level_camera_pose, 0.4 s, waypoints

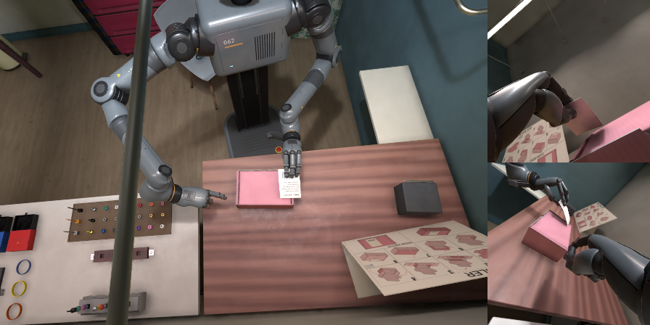R -226 950 204, 20 98 -3, 97 -20 -14, 0, tips 35 78 95, 29 110 121, 6 40 65, -13 38 59. L 74 913 283, -3 32 -95, 0 95 32, 0, tips 17 -35 123, 23 -47 124, 6 -50 124, -13 -48 120. Base. Camera 1858, -9 94 34, 100 10 0
R444737301520598497597480486000t500500500i500500500m500500500r500500500 L518728321497532405500595532000t500500500i500500500m500500500r500500500 B500500500

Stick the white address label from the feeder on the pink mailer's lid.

R443738301i500501500 L493729320497531405500595531000t501492498i499506497m500503499
